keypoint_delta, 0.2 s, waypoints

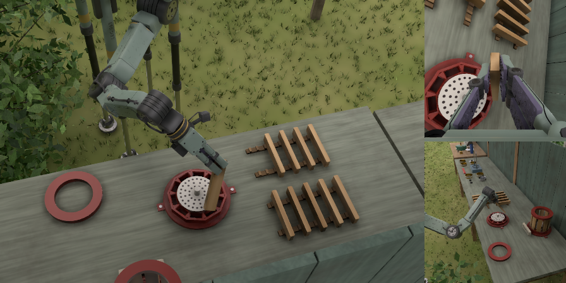R 62 1098 694, 66 72 -20, 38 -56 -74, 13. Base. Camera 2058, 4 82 57, 100 -5 0

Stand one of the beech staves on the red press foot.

R431498412550448531526480541 B500500500
